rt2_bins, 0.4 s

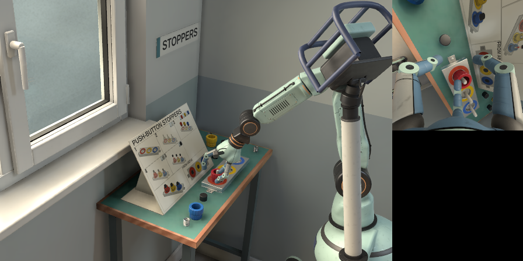R 432 140 97, 42 12 -90, 68 -70 22, 66, tips 0 -41 147, 36 21 147, -35 21 147. Base. Camera -207 1464 997, 43 -78 -44, -86 -50 5

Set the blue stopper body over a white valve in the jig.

0 114 195 125 127 134 153 135 128 128 128 128 128 128 128 128 128 128 128 128
